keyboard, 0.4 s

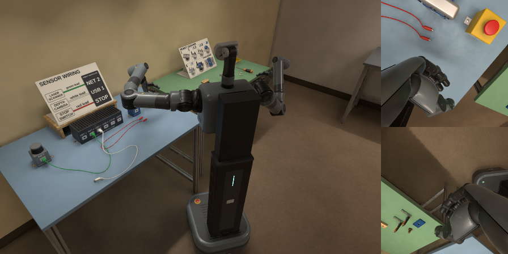R 516 871 1778, -83 27 50, 17 96 -24, 26, tips 17 25 124, 25 68 125, 6 68 125, -13 41 66. L -235 874 1591, 85 38 36, 31 -92 24, 26, tips 17 -25 123, 25 -68 125, 6 -68 125, -13 -40 66. Base. Camera 1091, 0 60 80, 100 0 0

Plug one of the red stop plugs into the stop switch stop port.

R> x1 L> a22 f16 s14 i2 e10 j13
